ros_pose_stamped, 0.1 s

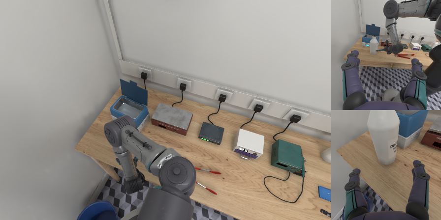R 273 -278 109, 59 -64 -49, -74 -68 0, 83, tips 0 -50 96, 8 49 97, -8 50 97. L 280 82 309, -7 -99 -14, -100 6 8, 83, tips 0 50 96, 8 -49 97, -8 -49 97. Camera 7 -68 876, 21 -54 -81, -93 -37 0
right_pose: {position: {x: 0.2726, y: -0.2780, z: 0.1094}, orientation: {x: 0.791, y: -0.348, z: 0.460, w: 0.202}}
right_gripper: {position: 0.0832}
right_thumb: {thumb_x: 0.0000, thumb_y: -0.0499, thumb_z: 0.0959}
right_index: {index_x: 0.0076, index_y: 0.0495, index_z: 0.0968}
right_middle: {middle_x: -0.0076, middle_y: 0.0497, middle_z: 0.0967}
left_pose: {position: {x: 0.2800, y: 0.0815, z: 0.3095}, orientation: {x: 0.537, y: -0.529, z: 0.429, w: 0.498}}
left_gripper: {position: 0.0832}
left_thumb: {thumb_x: 0.0000, thumb_y: 0.0500, thumb_z: 0.0960}
left_index: {index_x: 0.0076, index_y: -0.0494, index_z: 0.0967}
left_middle: {middle_x: -0.0076, middle_y: -0.0494, middle_z: 0.0967}

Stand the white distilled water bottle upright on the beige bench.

right_pose: {position: {x: 0.2718, y: -0.2770, z: 0.1097}, orientation: {x: 0.791, y: -0.348, z: 0.461, w: 0.203}}
right_thumb: {thumb_x: 0.0000, thumb_y: -0.0504, thumb_z: 0.0963}
right_index: {index_x: 0.0076, index_y: 0.0489, index_z: 0.0967}
right_middle: {middle_x: -0.0076, middle_y: 0.0496, middle_z: 0.0967}
left_pose: {position: {x: 0.2801, y: 0.0815, z: 0.3094}, orientation: {x: 0.537, y: -0.529, z: 0.429, w: 0.497}}
